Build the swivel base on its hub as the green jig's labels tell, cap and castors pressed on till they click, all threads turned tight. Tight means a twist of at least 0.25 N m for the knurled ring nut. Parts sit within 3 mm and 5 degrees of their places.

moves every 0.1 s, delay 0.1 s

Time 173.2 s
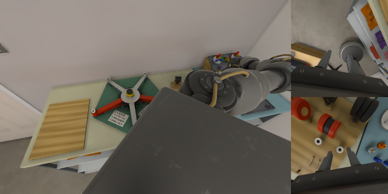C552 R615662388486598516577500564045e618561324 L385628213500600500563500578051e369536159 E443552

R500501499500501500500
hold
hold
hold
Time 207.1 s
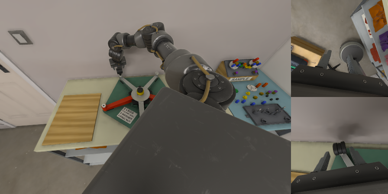C552 R446638431483587547594500534062e514554382 L385628213500600500563500578051e369536160 E443552

R507504479
R502505491
R500502499
hold
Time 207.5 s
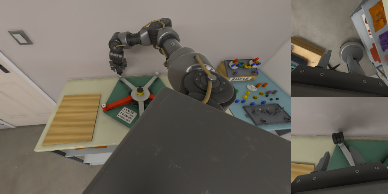C552 R449638424483587547594500534062e517555382 L385628213500600500563500578051e369536160 E443552

hold
B500500497
B500500486
B500500471
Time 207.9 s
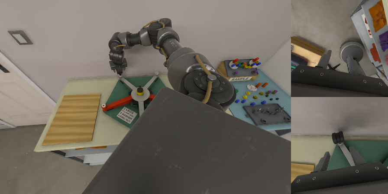C552 R449638424483587547594500534062e518555383 L385628213500600500563500578051e368536161 E443552

R502501501 L501500502 B500500455
R503501502 L501499503 B500500443
R504501502 B500500433
B500500427
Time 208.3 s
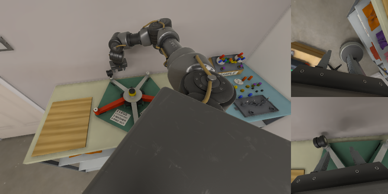C552 R449638424484587547594500534062e521554382 L385628213500600500563500578051e367536164 E443552

B500500425
R500499499 L500500500 B500500425
B500500429
B500500435
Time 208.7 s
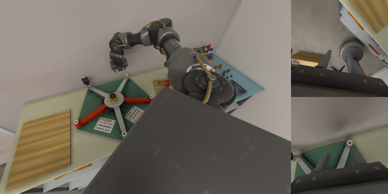C552 R449638424483587547594500534062e521555382 L384628213500600500563500578051e367536164 E443552

L501500499 B500500445
B500500458
R498499498 L500500498 B500500473
hold
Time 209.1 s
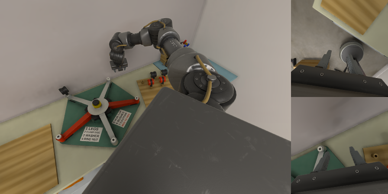C552 R449638424483587546594500534062e518554382 L385628213500600499563501578051e368536161 E443552

R496499498 L499500497
hold
hold
hold
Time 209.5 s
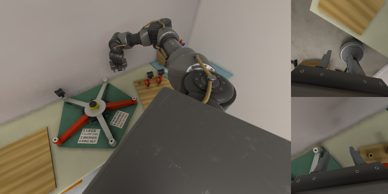C552 R448638424483587547594500534062e517555383 L385628213500600500563500578051e369536160 E443552

hold
R514501504
R529501507499500500500
R549502512
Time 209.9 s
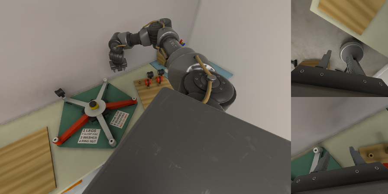C552 R451638424483587547594500534062e521555383 L385628213500600500563500578051e369536160 E443552

R562502515498501500500
R570503517498501499500
R571503517498501499500
R570503517498500499500
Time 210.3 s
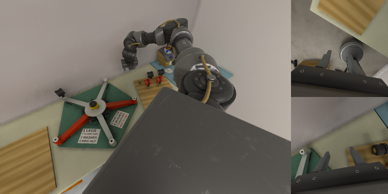C552 R473639430484588545594500533062e542554383 L385628213500600500563500578051e369536160 E443552

R569502517498500500500
R569502517498501500500
R571503517498501499500
R571504517498501499500
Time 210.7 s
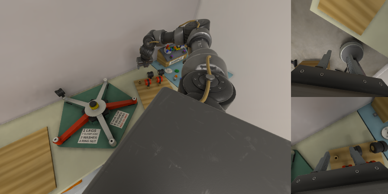C552 R500640437485589543595500533062e562554379 L385628213500600500563500578051e369536160 E443552

R570504517
R565508516498501500500
R558512514
R539517509
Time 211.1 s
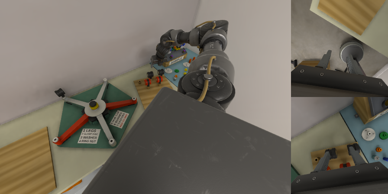C552 R525642443486590540595501532062e573553373 L385628213500600500563500578051e369536160 E443552

R518518505500500499500
R503513502
R499506500
R499501499
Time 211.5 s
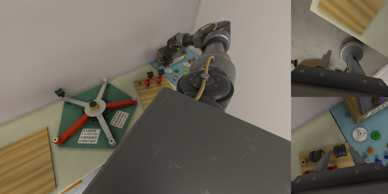C552 R532648445487591540595500532062e573554373 L385628213500600500563500578051e369536160 E443552

hold
hold
hold
hold
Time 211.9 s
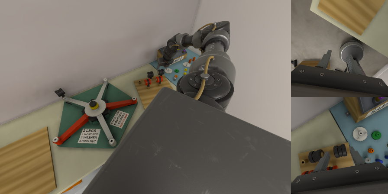C552 R532648445487591540595500532062e573554374 L385628213500600500563500578051e369536160 E443552

hold
hold
R500514500
R500528500500499500500
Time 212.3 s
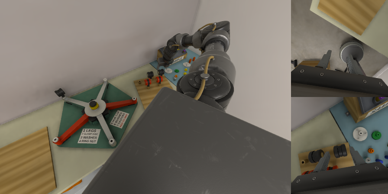C552 R532648445487591540595500532062e573554374 L385628213500600500563500578051e369536160 E443552

R500535500
R500530500
R500518500e490505505
R500508499e494500502
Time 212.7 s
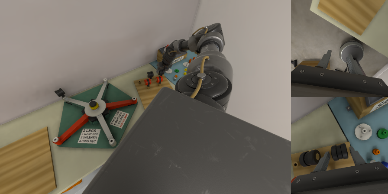C552 R532660445487591540595500532062e568558376 L385628213500600500563500578051e369536159 E443552

hold
hold
hold
R500500500500500500471
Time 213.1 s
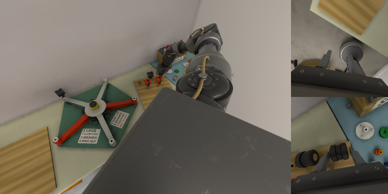C552 R532661445486591540595500532062e567558376 L385628213500600500563500578051e369536160 E443552

hold
hold
hold
hold
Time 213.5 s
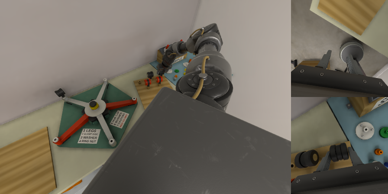C552 R532661445486591540595500532046e567558376 L385628213500600500563500578051e369536160 E443552

hold
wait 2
R501497499503500502500
R501491498506500503500
R501477498
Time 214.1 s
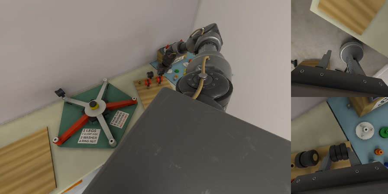C552 R532661445486590542595500532045e570557375 L385628213500600500563500578051e369536160 E443552

R498463498
R489448498501499500500
R475441496500497500500
R455450493500494500500
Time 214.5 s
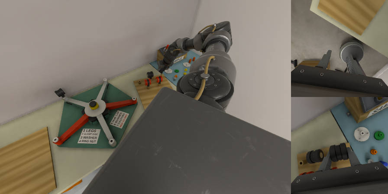C552 R530646444484588545594500533045e577553372 L385628213500600500563500578051e369536160 E443552

R438467490500492500500
R426486488500491500500
R421496488500490500500
R421500487500490500500e450502520
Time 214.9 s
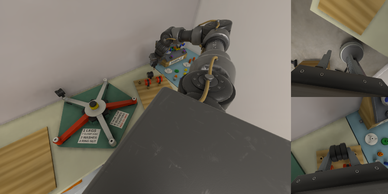C552 R508635440479588543591500542045e566553377 L385628213500600500563500578051e369536160 E443552

R421500486500490500500e446500518
R423499486500490500500
R424500486500490500500
R423500486500490500500
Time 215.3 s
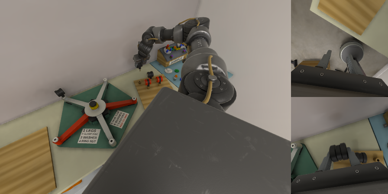C552 R478635435474588540584500554045e546553382 L385628213500600500563500578051e369536160 E443552

R422500486500490500500
R422500486500490500500
R422500486501490500500e433501497
R423500486501491500500
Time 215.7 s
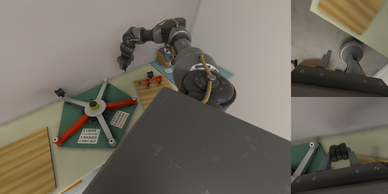C552 R449635430469588536577500564045e522554383 L385628213500600500563500578051e369536160 E443552

R424500486501491500500
R427504487500491501500
R434509488500492501500
R456516492500494500500
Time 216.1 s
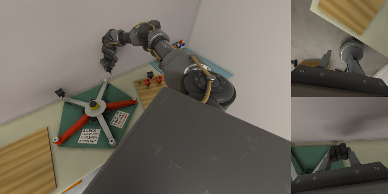C552 R421636425465588532568500573045e496557377 L385628213500600500563500578051e369536160 E443552

R479519496
R497515500
R502507501
hold
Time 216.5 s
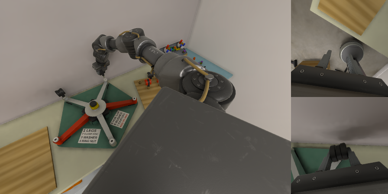C552 R412643423464588531565500576045e489562373 L385628213500600500563500578051e369536160 E443552

hold
hold
hold
hold
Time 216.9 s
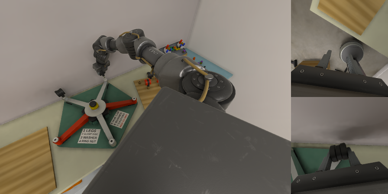C552 R412643423464588531565500576045e489562373 L385628213500600500563500578051e369536160 E443552

hold
hold
hold
R500507500501500501500
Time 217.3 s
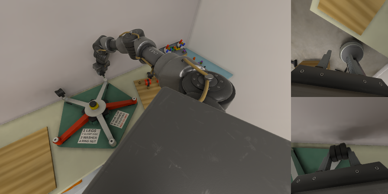C552 R412643423464588531565500576045e489562373 L385628213500600500563500578051e369536160 E443552

R500514500
R501518500501500501500
R500515500
R500513500
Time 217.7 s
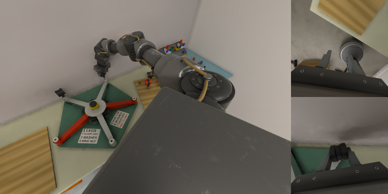C552 R413648423463587532565500576045e489565372 L385628213500600500563500578051e369536160 E443552

R501513500
R500513500
R500512500
R500507500
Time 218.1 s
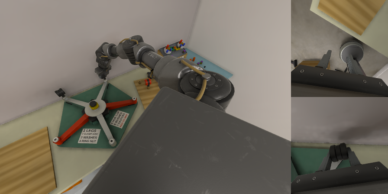C552 R412652423463587532565500576045e487568371 L385628213500600500563500578051e369536160 E443552

hold
hold
hold
R501511500
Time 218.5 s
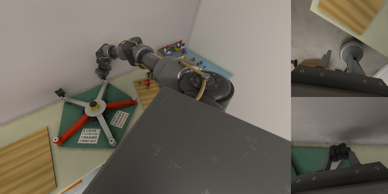C552 R412653424463587532566500576045e487569371 L385628213500600500563500578051e369536160 E443552

R501516500
R501520500
R501523500
R501524500
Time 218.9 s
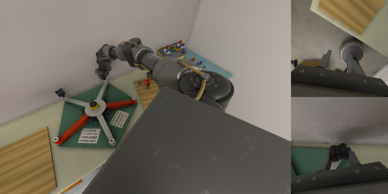C552 R411653425462587533566500575046e485570372 L384628214500600500563500578051e368537161 E443552

R501522500
R501516500e500502499
R501508500e503496501
R501501499
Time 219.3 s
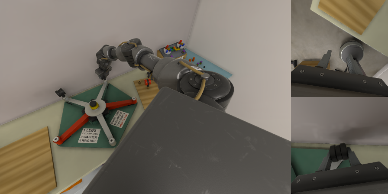C552 R412653425462586533566500576046e486569372 L384628213500600500563500578051e368537161 E443552

R502496499
R502495499
hold
hold
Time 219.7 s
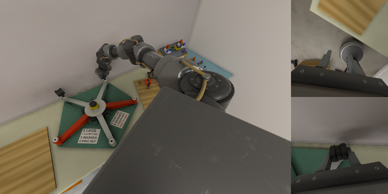C552 R413653423462587533566500575045e489568371 L385628213500600500563500578051e369536159 E443552

R501497499
R501499499499500499517
R501500499
hold
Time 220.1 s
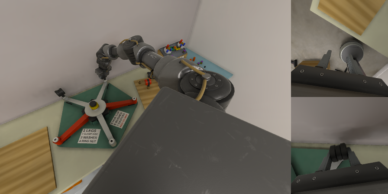C552 R412653423462587533566500575045e488568371 L385628213500600500563500578051e369536160 E443552

hold
hold
hold
R500498500500500500500
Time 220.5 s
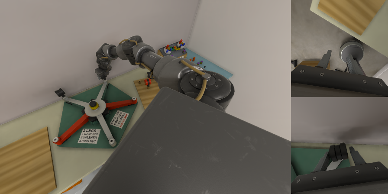C552 R412653423463587532566500575062e487568371 L385628213500600500563500578051e369536160 E443552

R500484500
R504468500
R518457502498503498500
R538457505496506496500
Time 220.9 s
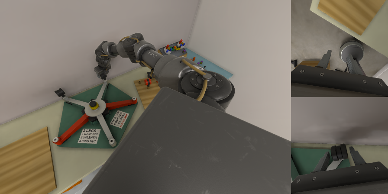C552 R413645423463587532566500575062e492562374 L385628213500600500563500578051e369536160 E443552

R558471508494509494500e538472519
R572490510492511492500
R579503510491512492500
R580507510490512492500
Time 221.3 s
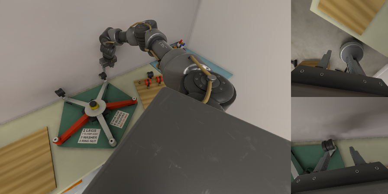C552 R435636427474592529574500567062e508554381 L385628213500600500563500578051e369536160 E443552

R580508510490512492500
R579508510489512492500
R578507509489512493500
R578506509490512494500e534497503
